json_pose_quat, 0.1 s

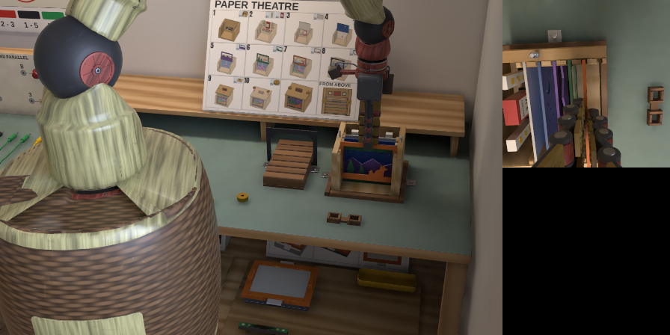R 434 -513 935, -1 0 -100, -97 26 1, 2. Base. Camera -913 -274 1708, 85 2 -52, -1 -100 -5
{"arm": {"position": [0.434, -0.513, 0.935], "rotation": [0.001, 0.609, -0.793, -0.003], "gripper": 0.002}, "base": [0.000, 0.000, 0.000]}

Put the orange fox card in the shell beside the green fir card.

{"arm": {"position": [0.434, -0.513, 0.922], "rotation": [0.000, 0.608, -0.794, 0.000], "gripper": 0.000}}
